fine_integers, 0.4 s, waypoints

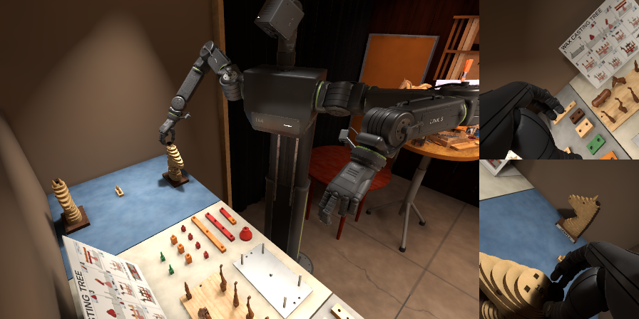R 148 -559 229, 0 0 -100, 96 -28 0, 24, tips 10 21 104, 20 58 105, 5 58 105, -8 34 48, -18 34 43. L 502 300 420, 0 0 -100, -92 39 0, 53, tips 12 -7 105, 20 -72 105, 5 -72 105, -8 -33 55, -18 -33 50. Base. Camera 947 327 789, -74 -44 -51, -50 87 -2
14758,-55924,22910,-25065,-18871,4,2394,1015,2149,10442,1974,5813,10467,488,5792,10469,-767,3445,4813,-1826,3413,4276,50217,29993,42038,-17356,26182,20,5281,1245,-666,10464,1962,-7203,10533,485,-7211,10516,-847,-3346,5530,-1799,-3291,5009,0,0,0

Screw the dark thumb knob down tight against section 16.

14533,-56072,22707,-12302,-28908,-1,2440,1146,2033,10419,1974,5713,10467,487,5733,10454,-767,3444,4914,-1826,3413,4376,50148,29955,42079,-17354,26170,11,5259,1245,-641,10464,1959,-7240,10532,484,-7223,10519,-849,-3351,5561,-1750,-3295,4928,1,-4,2
